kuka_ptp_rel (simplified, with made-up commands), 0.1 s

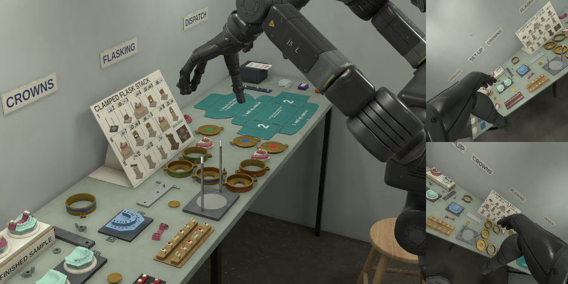R joints 127 4 -83 78 -91 97 -106, 425 71 513, 1 0 -100, 100 0 1, 96, tips 15 -12 123, 21 106 124, 4 106 125, -13 107 122, -28 104 102. L joints 12 117 22 92 114 -84 11, 345 454 536, 0 0 -100, -100 0 0, 96, tips 15 12 123, 21 -106 124, 4 -106 125, -13 -107 122, -28 -104 102. Torso joints 383. Base. Camera -224 1385 944, 47 -77 -43, -85 -53 0

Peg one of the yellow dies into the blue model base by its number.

R: PTP_REL {A1 0.13, A2 0.06, A3 0.09, A4 0.29, A5 0.08, A6 0.10, A7 0.23}
L: PTP_REL {A1 0.42, A2 -0.16, A3 -0.07, A4 0.19, A5 -0.09, A6 -0.24, A7 0.09}
SET_base({forward 24.4, left 12.6, turn_left 0.67})
